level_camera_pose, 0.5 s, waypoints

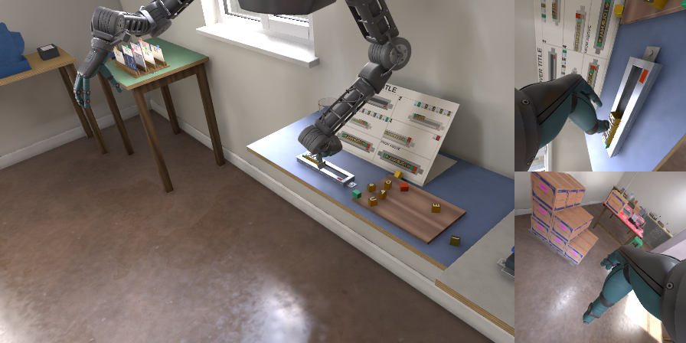R -544 461 1184, 0 100 0, -69 0 -72, 96, tips 15 -12 123, 21 106 124, 4 106 125, -13 107 122. L 136 832 1277, -26 77 58, -92 -1 -40, 19, tips 15 -23 124, 15 -71 125, 6 -44 72, -10 -40 66. Base. Camera 891, -8 56 83, 99 14 0
R364615546500600500431500428096t500500500i500500500m500500500r500500500 L534708569474577558408499460019t500500500i500500500m500500500r500500500 B500500500

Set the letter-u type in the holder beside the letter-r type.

L540708556517585549406499533020m500500502
